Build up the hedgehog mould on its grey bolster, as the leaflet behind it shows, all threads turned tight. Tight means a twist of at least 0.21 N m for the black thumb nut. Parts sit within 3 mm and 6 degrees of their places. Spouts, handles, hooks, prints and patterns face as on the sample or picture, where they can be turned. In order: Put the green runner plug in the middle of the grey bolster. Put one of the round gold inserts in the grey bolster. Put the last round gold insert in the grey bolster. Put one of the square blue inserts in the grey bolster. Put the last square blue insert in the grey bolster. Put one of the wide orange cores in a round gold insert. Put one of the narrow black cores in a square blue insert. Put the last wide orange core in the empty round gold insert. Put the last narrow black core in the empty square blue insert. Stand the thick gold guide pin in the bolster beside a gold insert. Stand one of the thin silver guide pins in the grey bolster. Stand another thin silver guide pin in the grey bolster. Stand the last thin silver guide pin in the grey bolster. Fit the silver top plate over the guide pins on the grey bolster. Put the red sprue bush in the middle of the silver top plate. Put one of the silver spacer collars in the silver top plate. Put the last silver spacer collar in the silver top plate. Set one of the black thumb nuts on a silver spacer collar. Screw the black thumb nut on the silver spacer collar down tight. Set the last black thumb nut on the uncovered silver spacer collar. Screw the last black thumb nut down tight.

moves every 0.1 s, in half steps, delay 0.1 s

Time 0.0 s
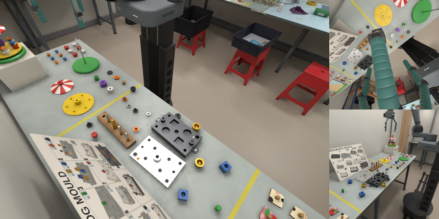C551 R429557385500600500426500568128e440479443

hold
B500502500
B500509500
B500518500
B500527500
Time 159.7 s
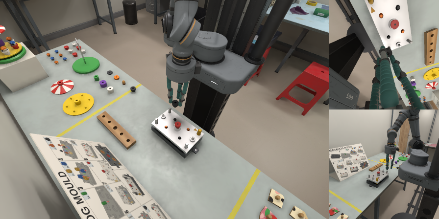C551 R515628367501600501468501405034e515509403

R444512476500462503500
R460524482499470502500
R479530490499480502500
R493520496
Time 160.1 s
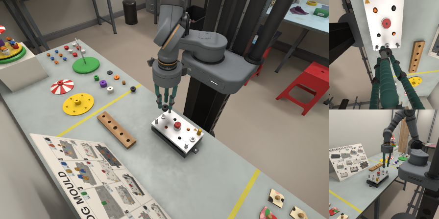C551 R505632363500600501493501400034e510511397

hold
R502500501
R502500501500498500500
hold
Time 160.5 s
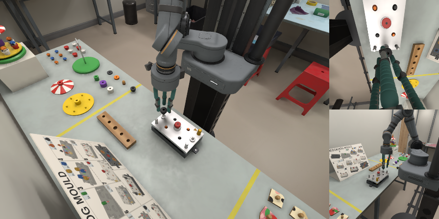C551 R505633363500600501495501400034e510512396

R500500500500500500500
hold
hold
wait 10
R498500499498500499500
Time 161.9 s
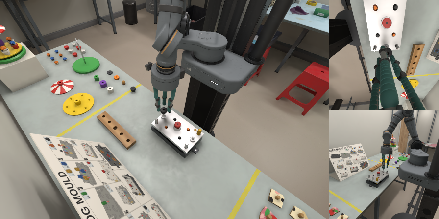C551 R505633363500600501496501400034e510512396

R498504499
R498508499
R500510500
R500510500
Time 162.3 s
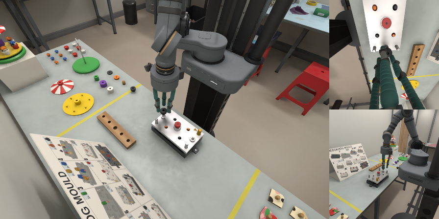C551 R504635362500600500496500400034e510512395

R500510500e502508501
R501510498e501510498
R501512498
R500512497
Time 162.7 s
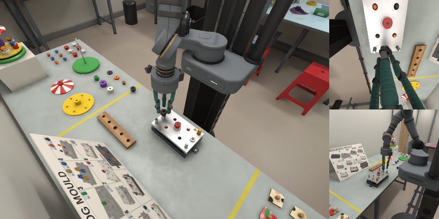C551 R505637363500600500496500400034e510514394

R500508497
R500500500500500500500
R501500498
hold
